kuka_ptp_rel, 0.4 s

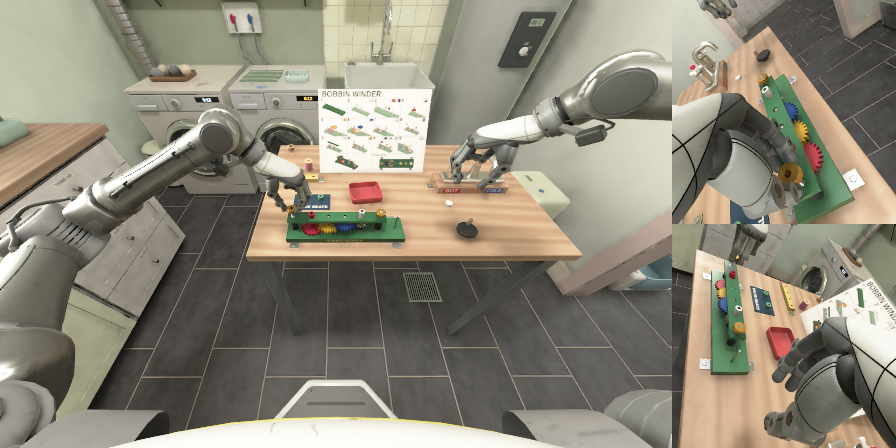R joints 98 96 -91 126 114 -46 -11, 543 -305 202, 0 0 -100, 57 82 0, 32, tips 15 27 135, 26 75 136, 6 75 135, -11 44 71. L joints 54 52 -38 117 95 -77 -19, 559 116 102, -4 0 -100, -4 100 0, 18, tips 16 -32 134, 26 -66 136, 7 -67 136, -11 -46 61. Torso joints 635. Base. Head 0 48. Camera 134 -1 511, 67 0 -75, 0 -100 0

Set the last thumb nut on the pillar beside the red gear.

R: GRIP(31.8)
L: PTP_REL {A1 -0.21, A2 0.05, A3 -0.04, A4 0.01, A5 -0.09, A6 0.10, A7 -0.17}
L: GRIP(3.4)
